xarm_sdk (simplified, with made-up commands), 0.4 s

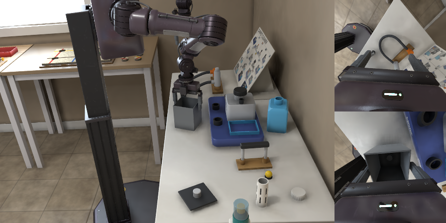R 305 -74 103, 0 0 -100, 80 -60 0, 110. L 421 373 269, 1 0 -100, 94 34 1, 110. Base. Camera -12 -1463 872, 14 86 -49, 98 -20 -8
right.set_servo_cartesian([305.2, -74.1, 103.5, -179.9, 0.2, 52.8])
right.set_gripper_position(850)
left.set_servo_cartesian([421.5, 372.6, 268.5, 179.7, 0.2, 109.9])
left.set_gripper_position(850)
base.move(0.0, 0.0, 0.0)

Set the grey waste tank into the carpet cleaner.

right.set_servo_cartesian([306.5, -73.7, 112.4, -179.9, 0.3, 52.9])
right.set_gripper_position(734)
left.set_servo_cartesian([421.7, 372.6, 268.5, 179.7, 0.2, 109.9])
base.move(0.0, 0.1, 0.0)
